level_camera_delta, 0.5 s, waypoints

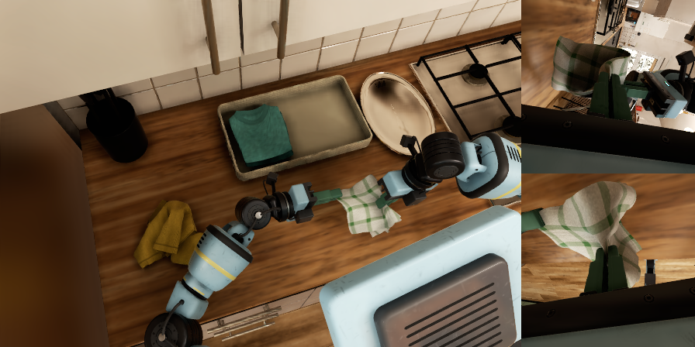R 290 879 335, -28 95 -9, 92 30 27, 3. L 183 895 361, 94 18 28, 17 -98 6, 2. Base. Camera 1944, 0 91 42, 100 -1 0

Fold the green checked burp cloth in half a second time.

R516501504512500461501 L511496504500500500503 B500500500
